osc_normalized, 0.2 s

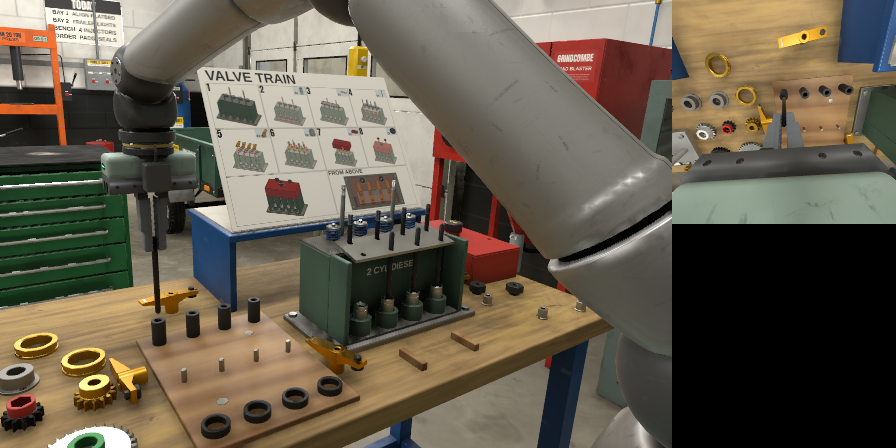R 629 203 156, 0 0 -100, 0 -100 0, 7. Base. Camera -55 367 366, 80 -54 -26, -55 -83 4

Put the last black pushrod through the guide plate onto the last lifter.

[-0.014, -0.029, 0.165, 0.000, 0.000, 0.000, 1.00, 0.000, 0.000, 0.000]
